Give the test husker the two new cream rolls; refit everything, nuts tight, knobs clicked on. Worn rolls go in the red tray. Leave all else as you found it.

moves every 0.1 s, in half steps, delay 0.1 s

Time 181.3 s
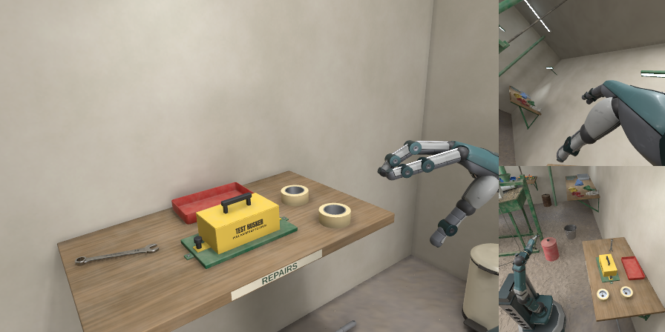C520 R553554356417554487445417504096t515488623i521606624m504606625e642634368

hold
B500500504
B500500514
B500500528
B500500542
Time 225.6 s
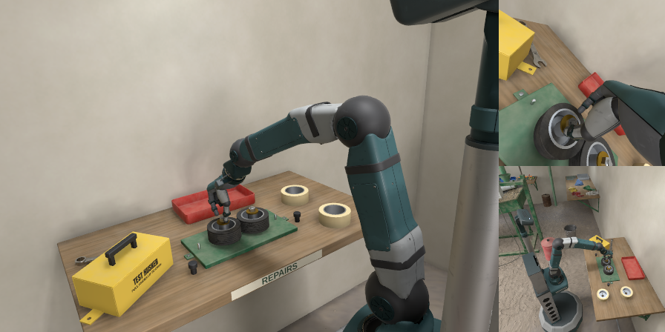C520 R475623495500600499434501575023t518517626i515568625m507543574e552541414

R536498470500502500500
R523498452500496500500t501501500
R498500462500494500500t502499500
R479500479500494500500t502498501
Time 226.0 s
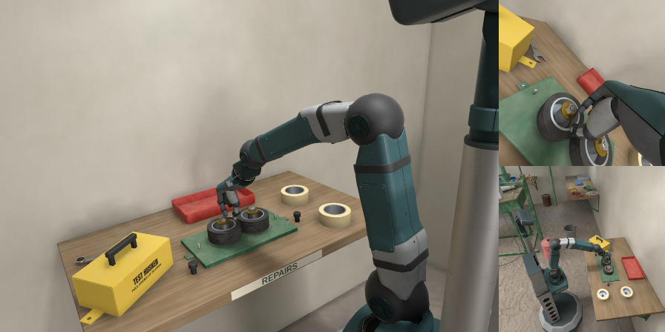C520 R481622491500600500435500576013t513527624i515568625m507543574e557539408

R474502477500492498500
R477502467500492498500i502494499
R470502474500492500500i502490499
R461502496500494500500i502487499
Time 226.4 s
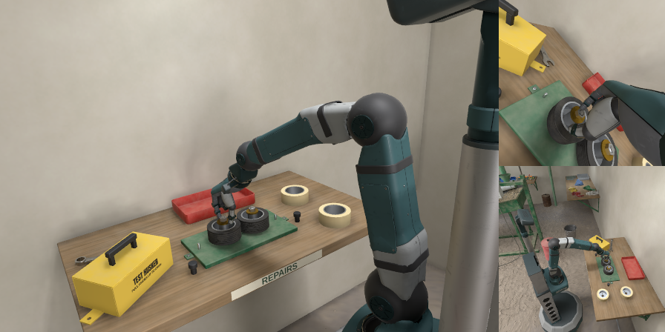C520 R478622486500600500431500573020t515525625i514577626m507543574e557539407

R464500528
R477500548500504500500i499500500
R502500538498506500500i499503500
R521500519500506500500
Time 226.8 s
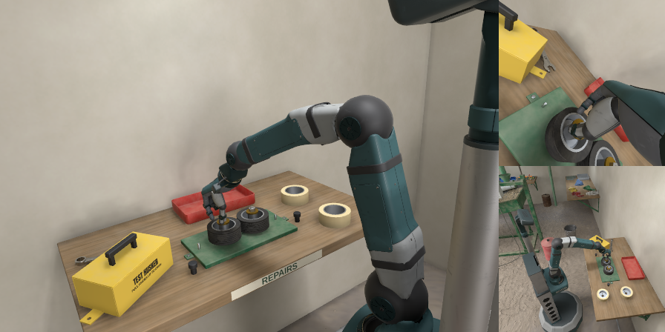C520 R471623490500600500430500572014t515525625i516565625m507543574e552540412

R524498523500506500500
R521500531500508500500t494502499
R528502524500508500500t493506498
R535500507502506502500t495510498
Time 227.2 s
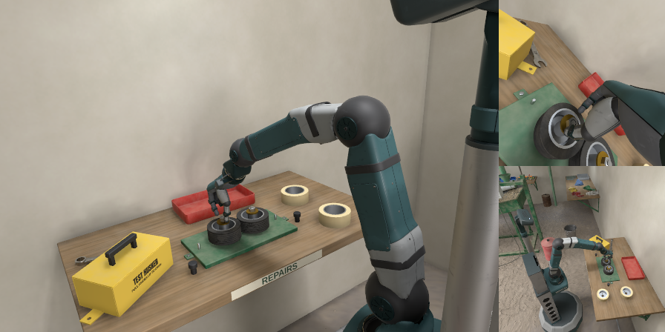C520 R474622494501600499433501575023t519518626i515568625m507543574e552541414

R528498496t499506499
Rt501501500
Rt502499500
hold
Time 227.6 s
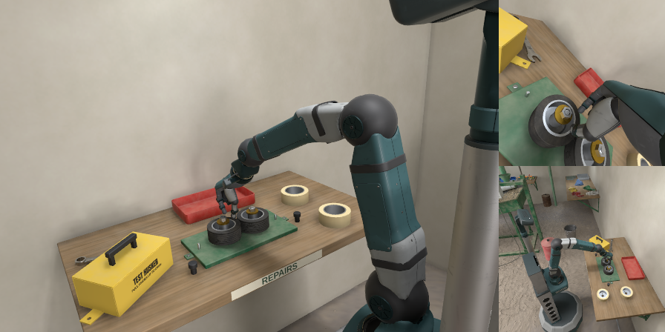C520 R480622496500600500436500577014t513527624i515568625m507543574e554540412

R503500495
R508500475500498500500
R511498454500496500500
R496496460500494500500
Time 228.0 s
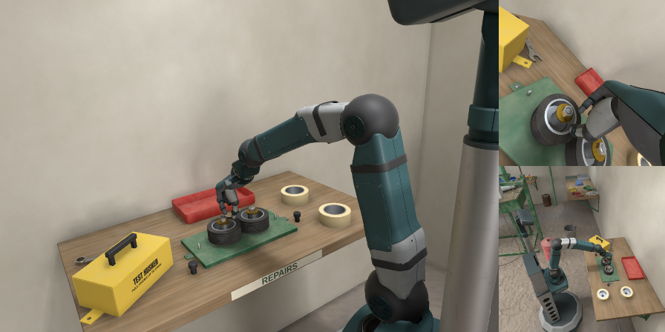C520 R481623494500600500436500577015t515526624i515568625m507543574e555539410

R479500479500492498500
R472502478498492498500
R475500465498492500500i501495500
R470502474500492500500i502490499
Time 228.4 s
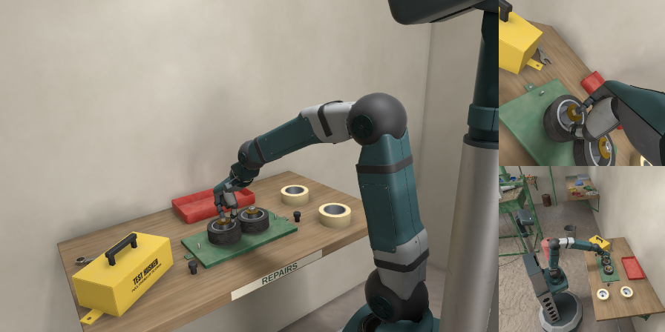C520 R479622488500600500432500574019t515526624i513576626m507543574e557539408

R463502495500494500500t500500501i502487499
R464502528i501492499
R474500546500504500500i500499500
R500500538500506500500i500503500
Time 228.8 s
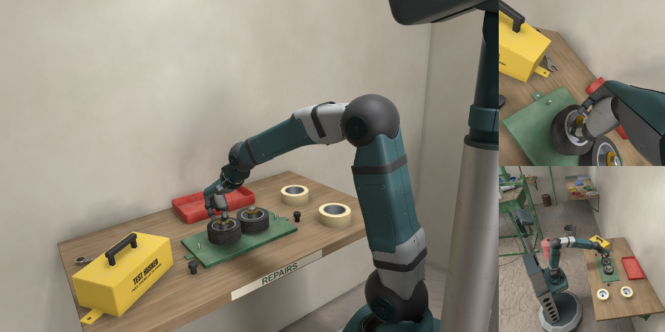C520 R472622487500600500429500571014t515525625i516565625m507543574e553540410

R521500521500506500500
R526498523500508500500t497501499
R521500531500508500500t494502499
R526500523502506500500t493506498
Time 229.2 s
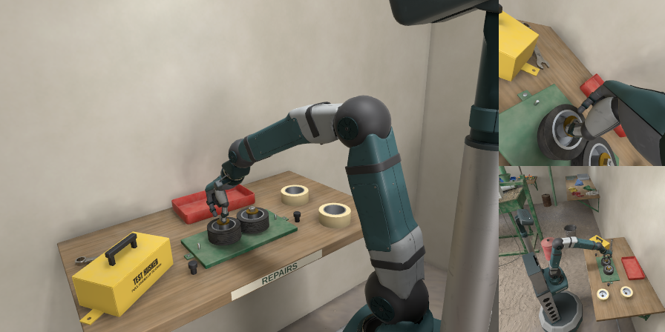C520 R474622493500600499433501574020t520520625i516568625m507543574e552540413

R537500503502506500500t495510498
R536498470502502500500t499505499
R523498452500496500500t501501500
R498500462500494500500t502499501
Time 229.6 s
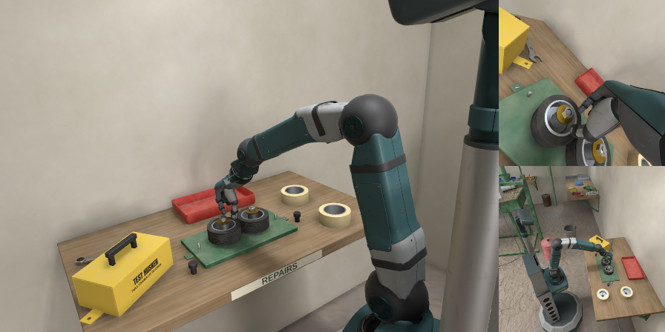C520 R480622494500600500436500577014t513527624i516568625m507543574e555539410

R479500479500494500500
R474502477500492498500
R477502467500492498500i501495500
R470502472498492500500i502490499
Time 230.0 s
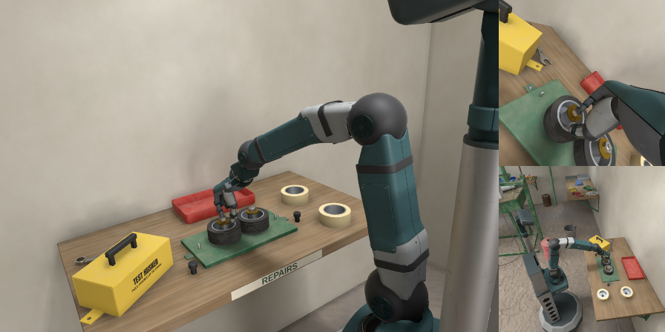C520 R479622488500600500432500574019t515526624i514576626m507543574e557539408

R463502495498494500500i502487499
R464500530500498500500i501495499
R477500548500504500500i500501500
R502500538500506500500
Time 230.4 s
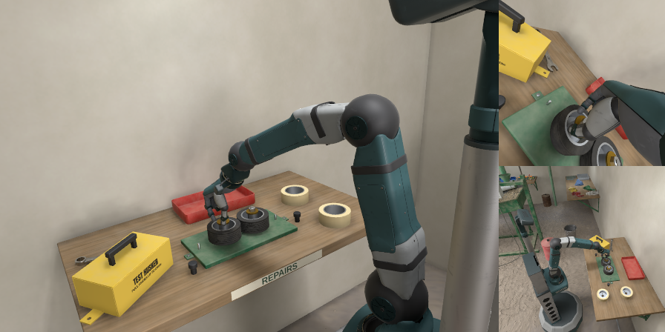C520 R472622487500600500429500571014t515526625i516565625m507543574e553540411

R521500521500506500500
R524498523500506500500i499501500
R521500531500506500500t493501499
R530500524502506500500t492502499
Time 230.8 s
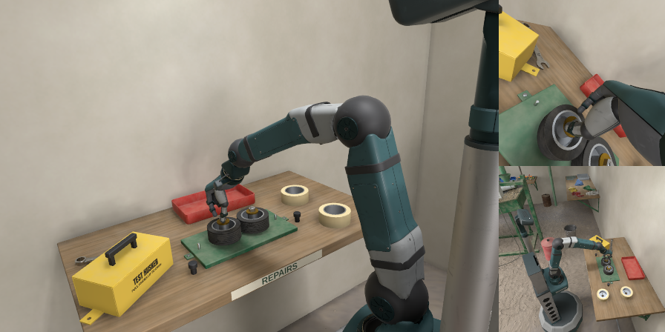C520 R474622493501600499433501574017t525523625i516568625m507543574e552541413

R542500508502506502500t487506499
R525498490t488510498
R496500472500496500500t495504499
R482500472500492498500t499501500
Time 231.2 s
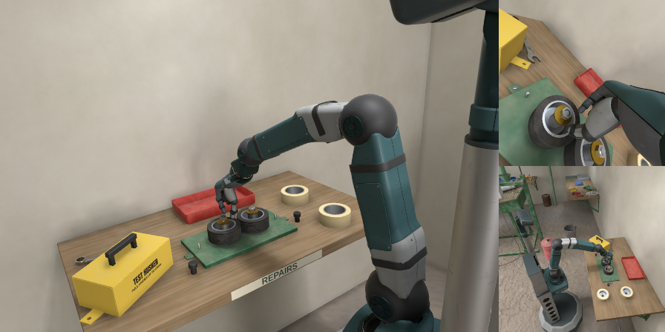C520 R480622495499600500436500577015t516525624i515568625m507543574e554540412

R483502478500492498500t501499501
R488500488
R493500495
hold
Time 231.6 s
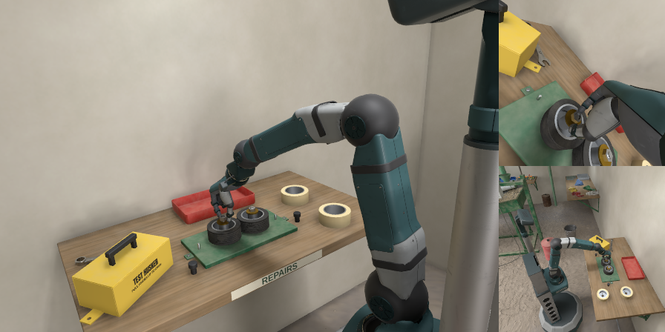C520 R477622491501600500433500574015t514526624i515568625m507543574e554540410

R500500500
hold
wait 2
R498502500
hold
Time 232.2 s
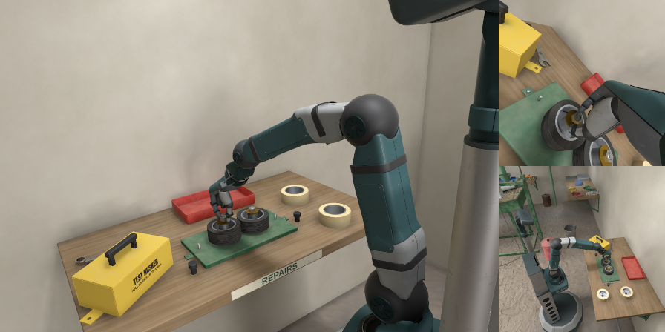C520 R476622490500600500432500574015t515525624i515568625m507543574e554540410

R500500500
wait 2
Rt500506500i500496500
hold
Rt500505500i500496500
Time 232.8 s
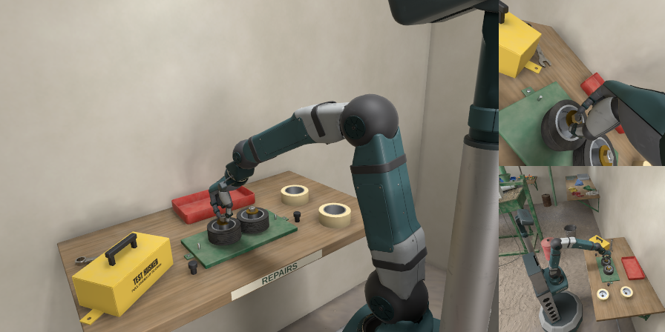C520 R476622490500600500432500574014t515527625i515567625m507543574e554540411

Rt500505500i500496500
Rt500505500i500495500
Rt500501500i500499500
Rt501506498i501493498m500500499
Rt501513495i502487495m500500497
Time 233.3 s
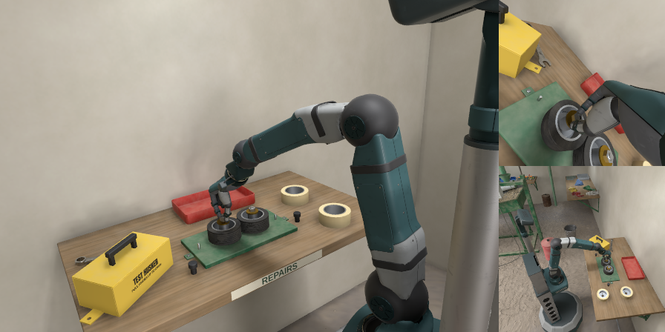C520 R476622490500600500432500574005t515533625i515563625m507543573e554540411

Rt502517494i503483494
Rm500500497
R500498498m500500497
R500496498m500500497
R500492498m500500497
R500490498
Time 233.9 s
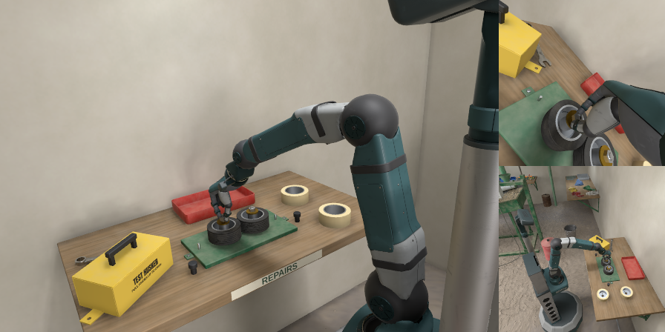C520 R476622490500600500432501574004t515534624i516562625m507544568e554540410

R500488500m500500497
R500486500502500502500
R502488498m500500497
R500490500
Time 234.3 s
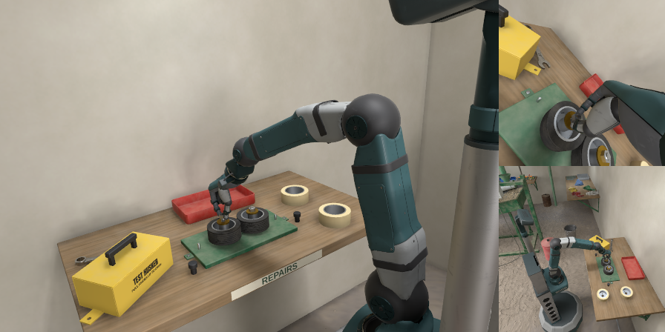C520 R476620490500600500432500574004t515534624i516562625m507544565e555539410

R500486500
R500480500m500501499
R500482500
hold
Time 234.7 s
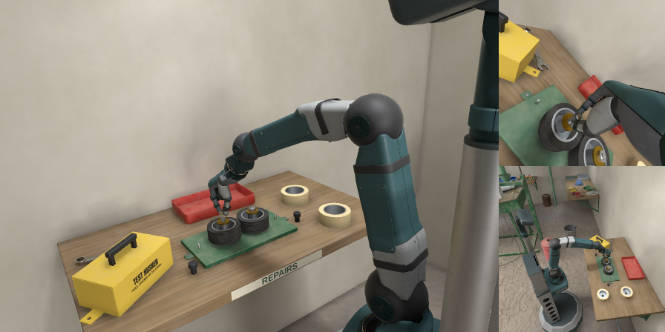C520 R476617490500600500432500574004t515534624i516562625m507544563e556539409

hold
R500500500
hold
R490500501
R470502502500496500500
R448508504500492500500
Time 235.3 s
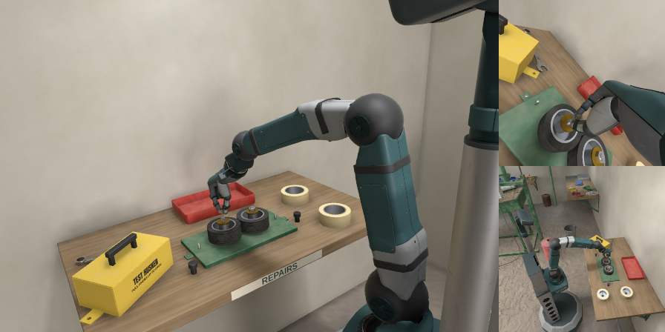C520 R475616490500600500432500574005t515534624i516562625m507545563e555539409

R428514507500490500500
R422524505500490500500
R426540505500490500500
R440552503500492500500
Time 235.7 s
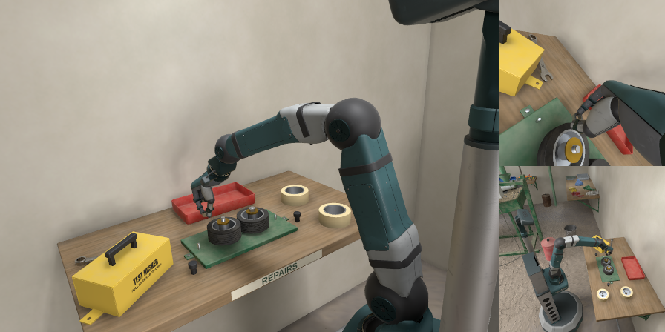C520 R462619491500600500427500569005t515534624i516562625m507545563e547542416

R456562502
R474562500500498502500
R488552500
R496536499
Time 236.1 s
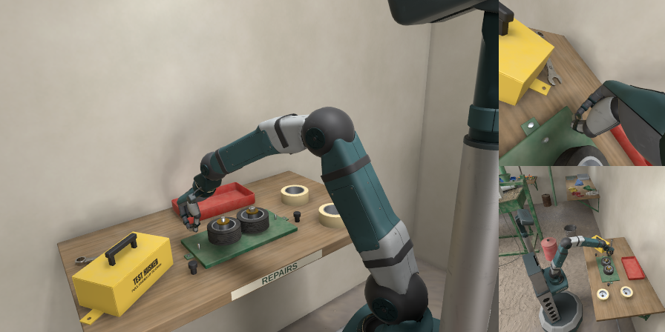C520 R452632492500600499425501566005t515534624i516562625m507545563e538547422

R500524500
R500512500
R500504500
hold
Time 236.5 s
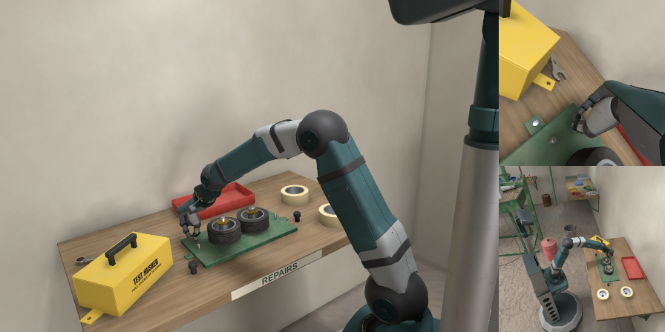C520 R451638492500600500425500566005t515534624i516562625m507545563e536548424

hold
R502502500t501508498i501492498
Rt500499500i500499500
Rt500498500i500502500
R500498500t500496500i500504500
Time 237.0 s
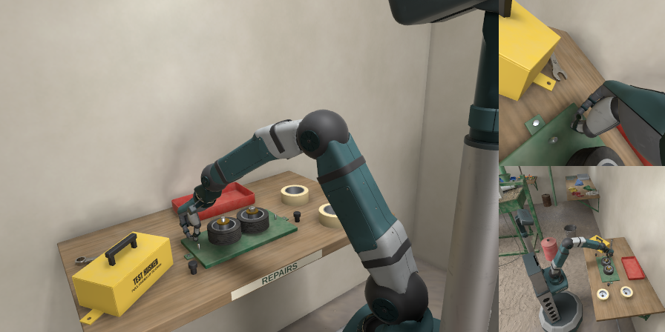C520 R451638492500600500425500566006t515533624i515563625m507545563e536548424

R500490500t500494500i500506500m500500502
R500478502t500494500i500505500m500499506
R504458501i499502500
R510442503t500499500m499500506
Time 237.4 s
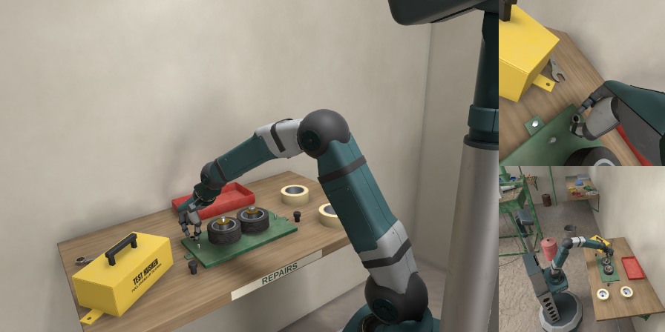C520 R451636492500600500425500566015t515527624i516568625m507544565e537547423

R527430508500504500500i500499500m499500506
R546428513500508500500
R569436518500512500500
R588448523500516500500
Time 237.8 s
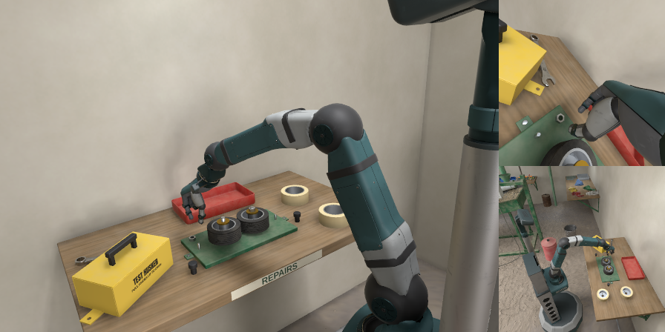C520 R457622493500600500427500568016t515525624i515569625m506543573e543544419

R599462526500518500500m500500501
R603476527500520498500
R605490529500520498500
R608500531500522498500
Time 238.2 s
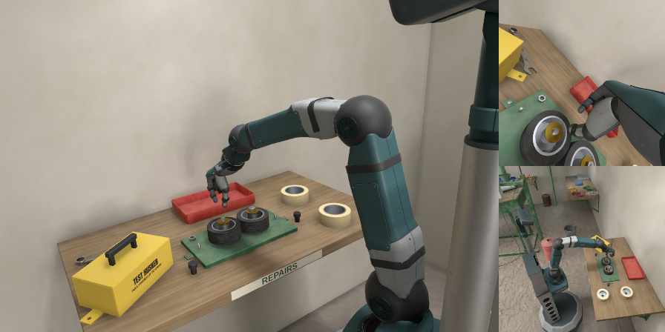C520 R477613499499600500436500577015t515525624i515568625m506543574e553540413

R601512530500522500500
R591522527500520500500
R566530521500514498500
R541536514500508498500
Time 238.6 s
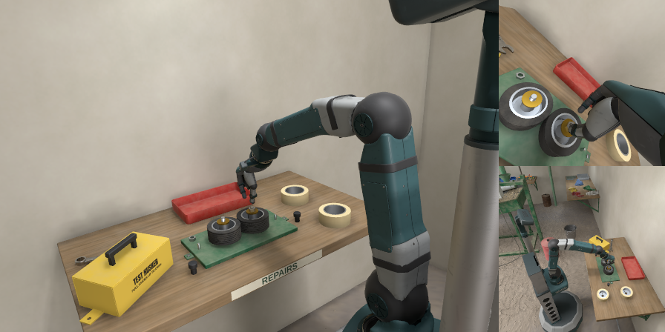C520 R497615504499600500449499586015t515525624i515568625m506543574e560539409

R521536507
R510530503
R504516501
hold
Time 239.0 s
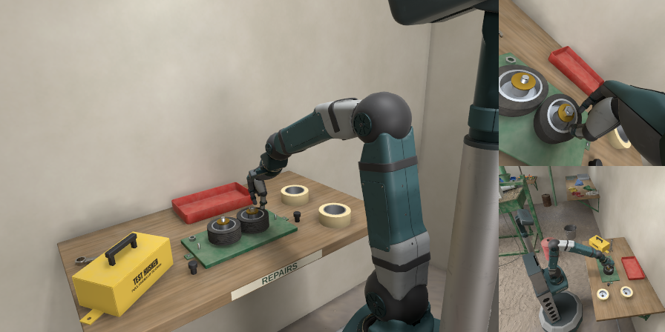C520 R503622506500600500452500588015t515525624i515568625m506543574e560539410

hold
hold
R500500484500498500500
R499500468500496500500
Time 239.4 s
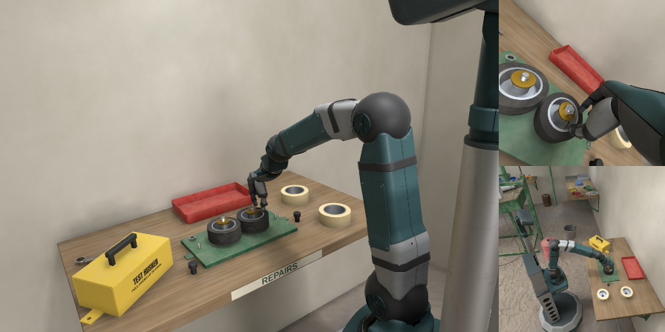C520 R503623506500600500452500588015t515525624i515568625m506543574e559539410

R488500473500494500500
R474500488500494500500
R467502485500492500500
R463502471500490500500i501499500
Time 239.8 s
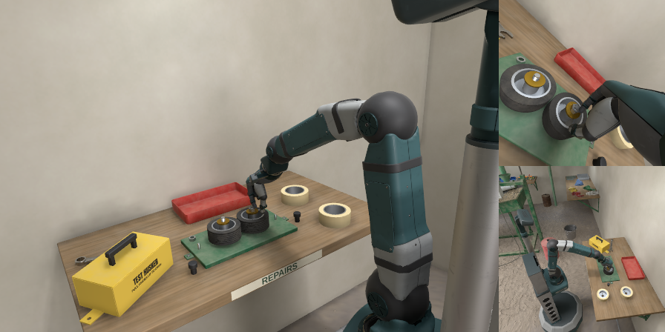C520 R501623502500600500449499586017t515525624i514572626m506543574e561538407

R460502478498490498500i502492499
R460500502498492500500i502488499
R469502535500500500500
R485500551500504500500i500499500
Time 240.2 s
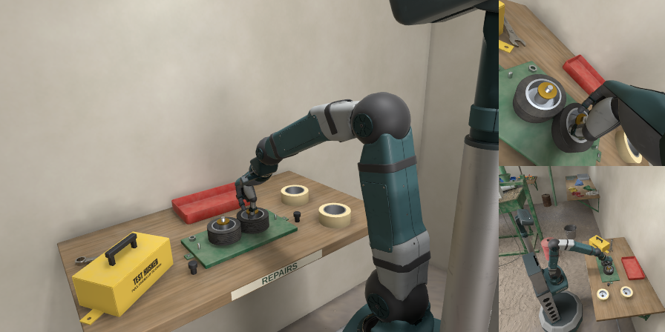C520 R494623500500600500444500583015t515525624i516568625m506543574e559539409

R508500537500506500500i499502500
R525500517500506500500
R529500516502508500500
R528500526502508500500t493502500
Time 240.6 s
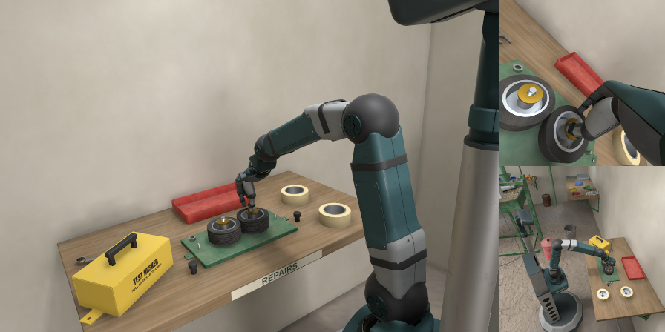C520 R495623507500600500448500585018t521522625i515568625m506543574e556540414

R533500517500506500500t492506499
R536500495500506500500t494510498
R529500463502502500500t498506499
R514498447502496500500t501501500
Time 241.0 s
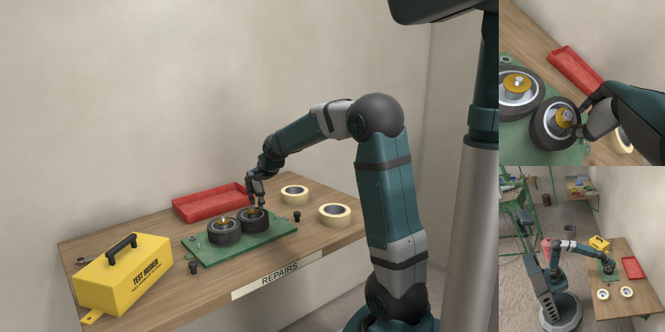C520 R502623508500600500452500588015t513526624i515568625m506543574e558540413

R491498463500494500500t502499500
R476500485498494500500
R469500484498492500500t501499500
R469500470500490500500i502495499
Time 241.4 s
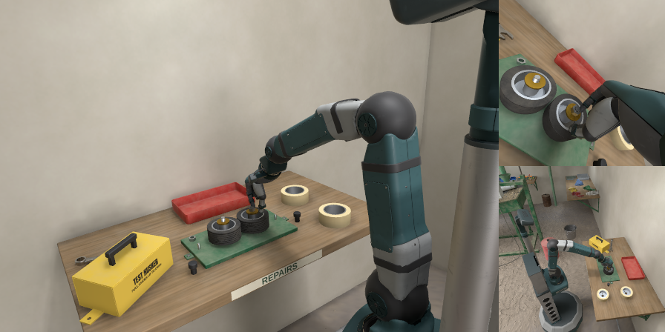C520 R500623502500600500449500586018t515526624i514574626m506543574e560539408

R467502479500490500500i502491499
R462502504i502488498
R469500537498500500500i500494499
R485500551500504500500i499500500
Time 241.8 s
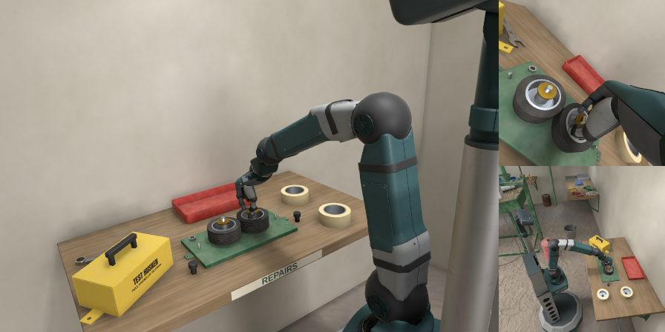C520 R493623501500600500445500583015t515525624i516566625m506543574e559539409

R508500537500506500500i499502501
R525500517500506500500
R529498518500506500500
R528500526500506500500t493502500
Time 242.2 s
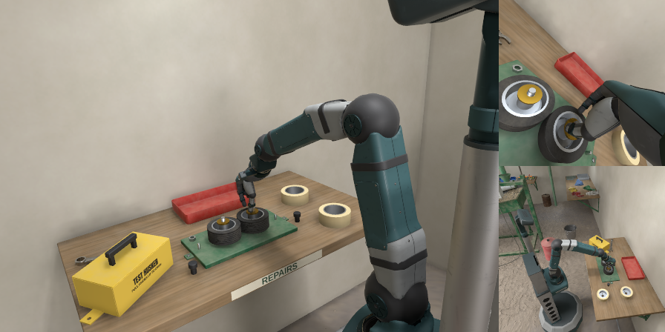C520 R495623507500600500448500586018t521522625i515568626m506543574e556540414

R533502517502506500500t492506499
R536500495502506500500t494511499
R529498463500502500500t498506499
R513498448500498500500t501501500
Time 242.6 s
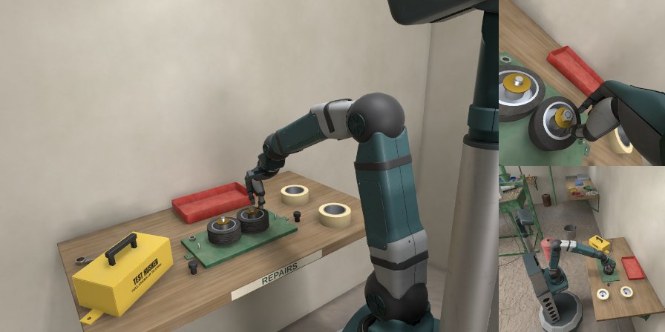C520 R502623508500600500452500588015t513526624i515568626m506543574e558540413

R491500463500494500500t502499500
R475500483500492500500t502498500
R471502482500492500500
R472502472500492500500
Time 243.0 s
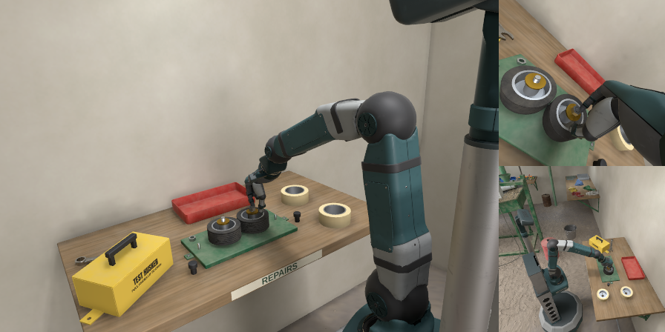C520 R500622502500600501449499586018t515526624i514574626m506543574e560538407

R465502481498492498500i502490498
R460502504498492498500i502487498
R471500535500498500500
R487500550500504500500i500500501
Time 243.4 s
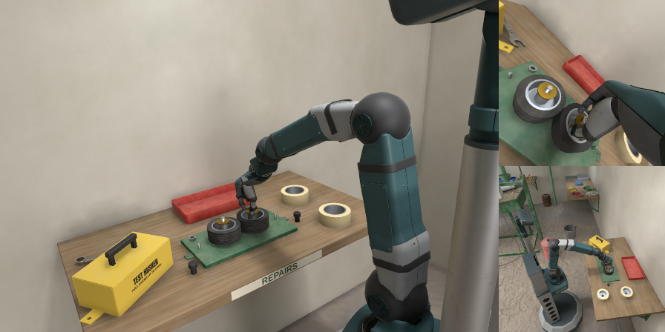C520 R493623501500600500444500583015t515525624i516566625m506543574e559539409

R508500537500506500500
R525500517500508500500i499502500
R529498518500508502500
R526500526502506500500t494503500i500501500
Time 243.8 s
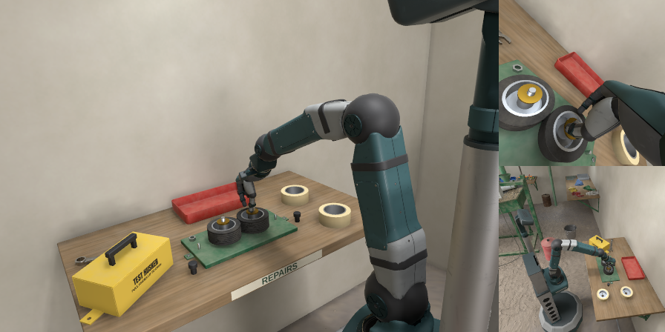C520 R495622507500600500448500586019t520522625i515568625m506543574e556540414

R531500516502506500500t493507499
R536500499500506500500t495511499
R527498492500504500500t499506499
Rt501501500
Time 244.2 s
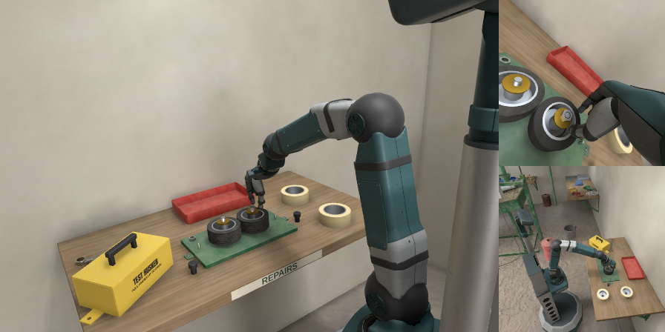C520 R502622509500600500452500588014t513526624i515568626m506543574e558540413

Rt502498500
hold
R501500496
R502500473500498500500
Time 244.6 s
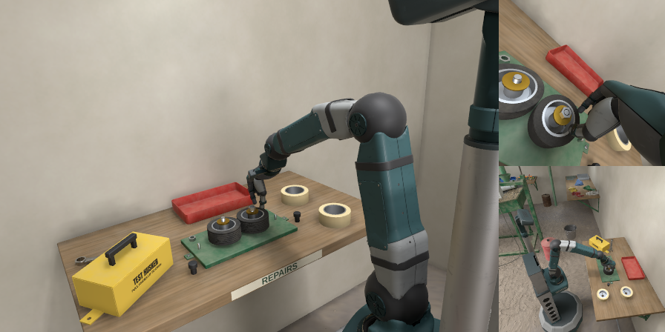C520 R502622509500600500453500588015t515525624i515568626m506543574e558539412

R503500451500496500500
R490498461500494500500
R475500483500492500500
R469502484500492500500
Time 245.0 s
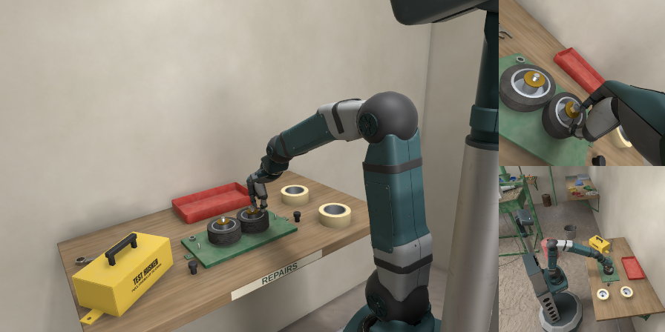C520 R502622502500600500450500587017t515525624i514571626m506543574e561538407

R469500470500492500500i501495499
R465502479498492500500i502491499
R460502504498494498500i502487498
R469500535
